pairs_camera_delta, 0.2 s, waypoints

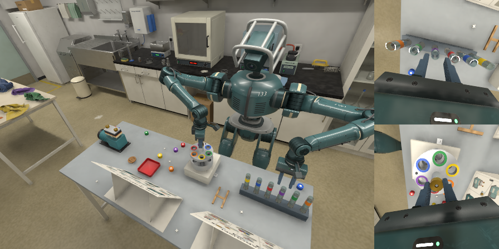R 75 104 999, 7 78 62, -13 63 -77, 29. L 444 268 828, -1 86 50, -87 -26 43, 36. Base. Camera 943, -8 -78 -63

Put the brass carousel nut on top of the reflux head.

R: position x=+1 y=+1 z=+2 rotation rx=+1.9 ry=+18.9 rz=+14.6 grip=-28 | L: position x=+0 y=+0 z=+0 rotation rx=+0.1 ry=+0.1 rz=+0.1 | base forward=+0 left=+0 turn_left=+0.0
